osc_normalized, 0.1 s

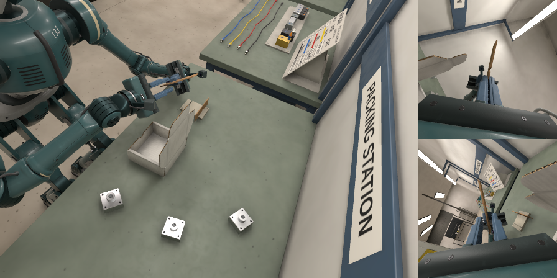R 496 92 238, 27 96 -10, 62 -25 -75, 21. L 498 134 228, 28 -82 50, -62 24 75, 2. Base. Camera 803 -440 747, -16 62 -76, 89 43 16

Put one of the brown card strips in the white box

[0.005, 0.015, 0.000, 0.006, 0.003, -0.001, 0.67, 0.000, 0.000, 0.000, 0.000, 0.000, 0.000, 1.00, 0.000, 0.000, 0.000]
